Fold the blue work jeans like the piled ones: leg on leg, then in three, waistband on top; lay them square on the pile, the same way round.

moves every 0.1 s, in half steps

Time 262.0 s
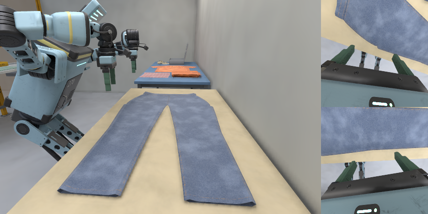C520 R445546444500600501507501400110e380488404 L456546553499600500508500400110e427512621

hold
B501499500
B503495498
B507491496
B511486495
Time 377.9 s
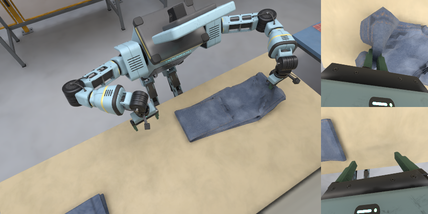C559 R475723360506600503413507450110e398677378 L655735423512599507414514452012e643676497

L475466489504500493500
L477470490504500493500
L481476491504500496500
L488486495503502497500
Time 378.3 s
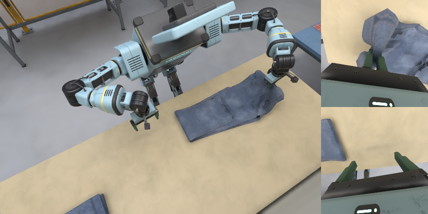C559 R475723360506600503413507450110e398677378 L651729421517598509414520452011e642672493

L496496499
L500500500500500500500
hold
hold
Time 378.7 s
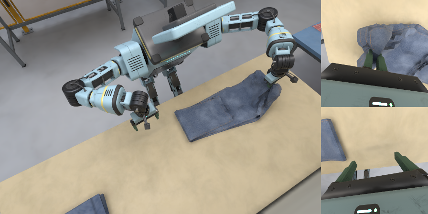C559 R475723360506600503413507450110e398677378 L650728420518598510414520453011e641671493

hold
hold
hold
hold
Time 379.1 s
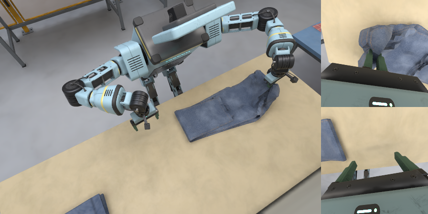C559 R475723360506600503413507450110e398677379 L650728420518598510414520453011e641671493

hold
hold
hold
hold
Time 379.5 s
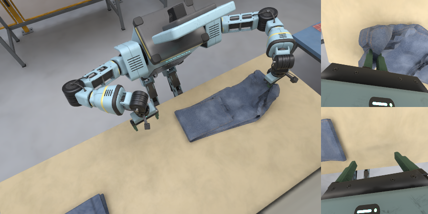C559 R475723360506600503413507450110e398677379 L650728420518598510414520453011e641671493

hold
hold
hold
hold
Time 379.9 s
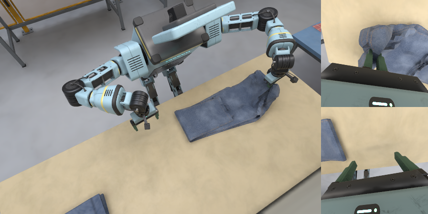C559 R475723360506600503413507450110e398677379 L650728420518598510414520453011e641671493

hold
hold
hold
L501498501
L503498503 B500499500
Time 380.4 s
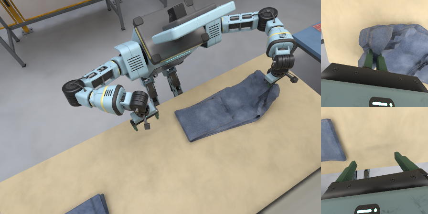C559 R475723360506600503413507450110e398677379 L650728420518598510414520453011e641671493

L506500502 B500497500
L509500505 B500495500
L510498506 B500493500
L512498508 B500492500
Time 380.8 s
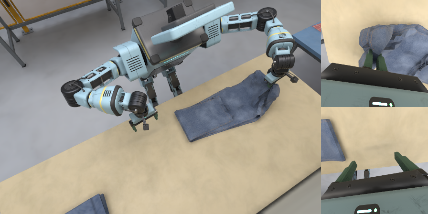C559 R473723359506600503413507450110e397677378 L650728421518598510414520453011e640672493

L516498509 B500490500
L519498512 B500489500
L519498512 B500488500
L522500511e504510511 B500487500
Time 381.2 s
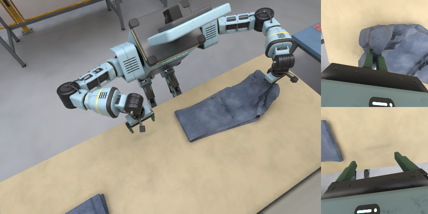C559 R469723357506600503413507450110e393677375 L650728421518598510414520453011e636672493

L525500514 B500486500
L526500515 B500485500
L526498515 B500485500
L526498515 B500484500
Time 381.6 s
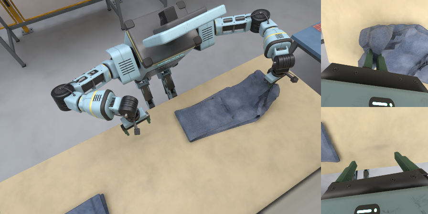C559 R464723353506600503413507450110e387677372 L650728420518598510414520453011e631674493

L528500517 B500484500
L528500517 B500483500
L528500517 B500483500
L528498517 B500484500
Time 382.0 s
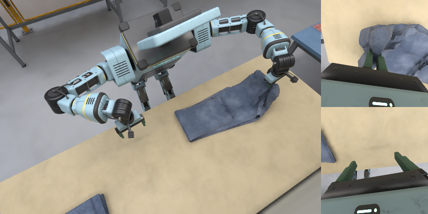C559 R457723350506600503413507450110e381677369 L650728420518598510414520453011e625674492

L528498517 B500484500
L528500517 B500484500
L526500515 B500485500
L523498513 B500486500
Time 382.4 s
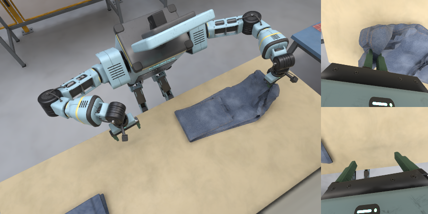C559 R451723346506600503413507450110e375677365 L650728420518598510414520453011e620675490

L523500513e502512507 B500486500
L522500514e502510507 B500487500
L518500513 B500489500
L516498509 B500490500
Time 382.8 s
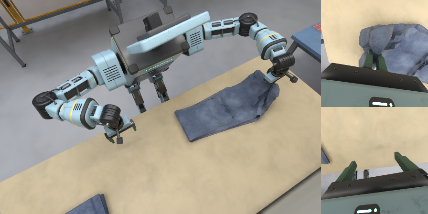C559 R447723344506600503413507450110e370677363 L650728420518598510414520453011e615676489

L516500509 B500491500
L513500506 B500493500
L509498505 B500495500
L507500504 B500496500
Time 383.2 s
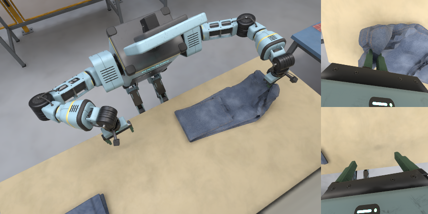C559 R444723342506600503413507450110e367677361 L650728420518598510414520453011e612676488

L504500504
hold
hold
hold
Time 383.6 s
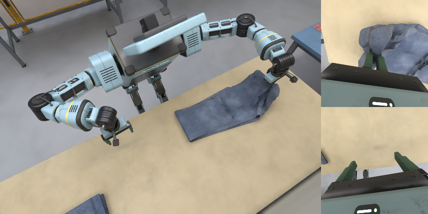C559 R443723342506600503413507450110e367677361 L650728420518598510414520453011e612676488

hold
L491490495
L481480491501500499500
L475472489503502497500
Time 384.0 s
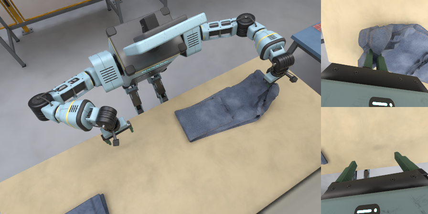C559 R443723342506600503413507450110e367677361 L648726420518598510414521453011e612675487

L471468488503502497500
L468464485501500496500
L466462484502500494500
L465462482
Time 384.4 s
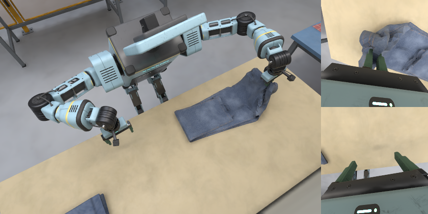C559 R443723342506600503413507450110e367677361 L642720417521597511415524454011e611672486

L465462482503502497500
L468464485503502497500
L471468485503500497500
L474472487503500497500
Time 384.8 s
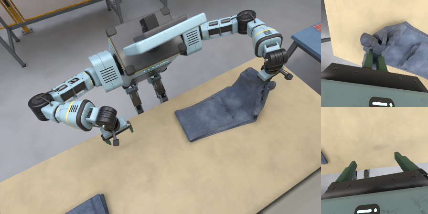C559 R443723342506600503413507450110e367677361 L634711413524596513415528455011e610667483

L480476490e498496490
L487486494e500500494
hold
L500498500
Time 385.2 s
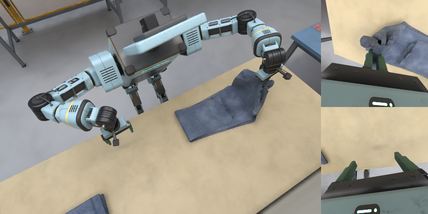C559 R443723342506600503413507450110e367677361 L631708412525596514415529455011e609666481

hold
hold
hold
hold
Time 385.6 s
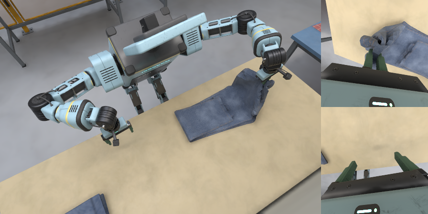C559 R443723342506600503413507450110e367677361 L632708412525596514415529455011e609666481

hold
hold
B500498500
B500494500
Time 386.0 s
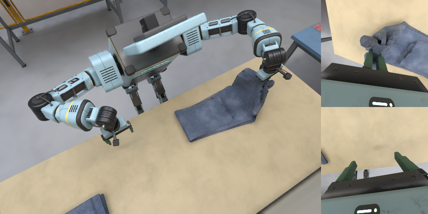C559 R443723342506600503413507450110e367677361 L632708412525596514415529455011e609666481

L499498499500500497500 B499489500
B498484500
B498479500
L497496500500500500500 B498474500
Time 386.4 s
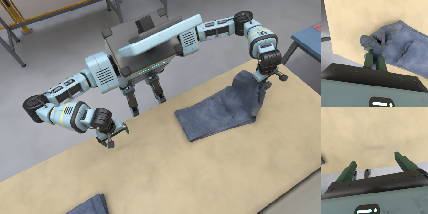C559 R437723339506600503413507450110e361677358 L626708409526596513415529455011e603666479

L499498499 B497470500
B497467500
B497465500
B497464500
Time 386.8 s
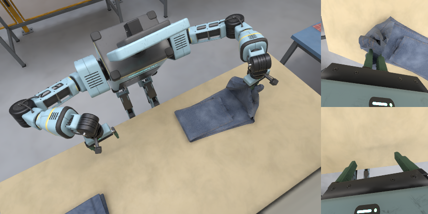C559 R425723333506600503413507450110e348677352 L613708403526596514415529455011e590666473

B497464500
B497464500
B497465500
B497468500
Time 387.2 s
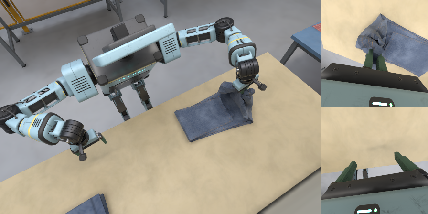C559 R410723327506600503413507450110e334677345 L599708397526596514415529455011e576666466

B497471500
B497474500
B498478500
B499483500
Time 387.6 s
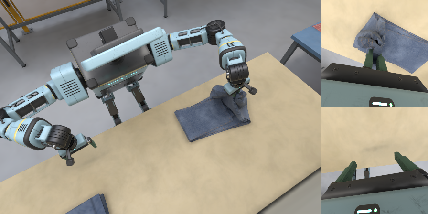C559 R401723323506600503413507450110e323677341 L589708393526596514415529455011e566666461

B499488500
B499494500
hold
hold
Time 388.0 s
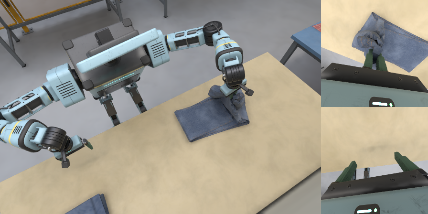C559 R397723321506600503413507450110e320677339 L585708391526596514416529455011e563666460

hold
hold
hold
hold
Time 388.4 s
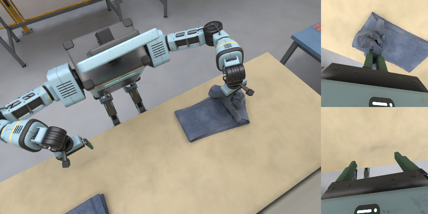C559 R397723321506600503413507450110e320677340 L585708391526596514415529455011e563666460

hold
hold
hold
hold
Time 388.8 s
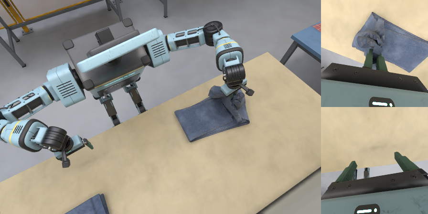C559 R397723321506600503413507450110e320677339 L585708391526596514415529455011e563666460

hold
hold
hold
hold
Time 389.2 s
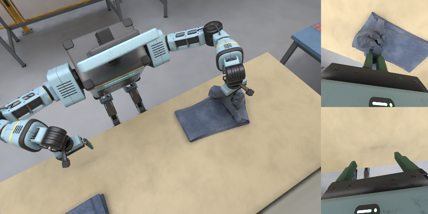C559 R397723321506600503413507450110e320677340 L585708391526596514415529455011e563666460

hold
hold
hold
hold
